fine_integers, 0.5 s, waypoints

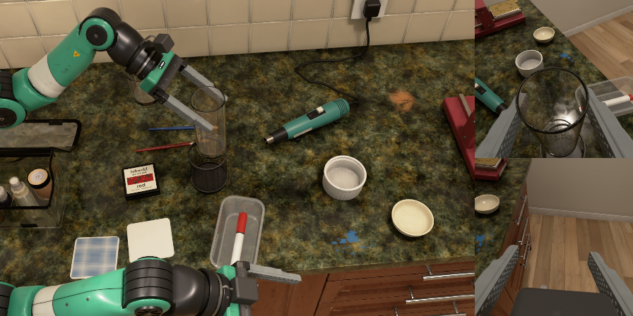R 535 -200 1111, 84 0 -54, 0 -100 0, 80. L 433 170 1145, 74 -34 -57, -42 -91 -1, 63. Base. Camera 422 -465 1896, 5 57 -82, 100 -9 0
53463,-19961,111078,-27546,-8,-15092,8000,43259,16958,114452,25618,-5707,13381,6315,0,0,0

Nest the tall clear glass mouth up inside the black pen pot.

53490,-19956,111098,-27544,-3,-15109,8000,42471,17019,109659,25589,-5752,13379,5316,-4,1,0
